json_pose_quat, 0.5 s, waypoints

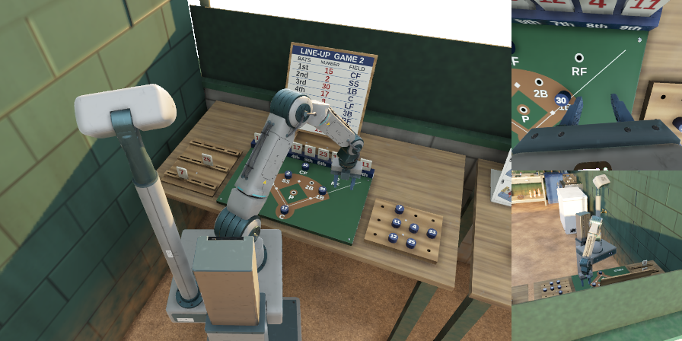R 409 -377 874, 0 0 -100, -24 -97 0, 52. Base. Camera -600 -130 1990, 70 7 -71, 4 -100 -5
{"arm": {"position": [0.409, -0.377, 0.874], "rotation": [0.000, 0.993, -0.119, 0.002], "gripper": 0.052}, "base": [0.000, 0.000, 0.000]}

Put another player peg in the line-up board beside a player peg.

{"arm": {"position": [0.293, -0.549, 0.872], "rotation": [0.002, 0.993, -0.119, 0.000]}}
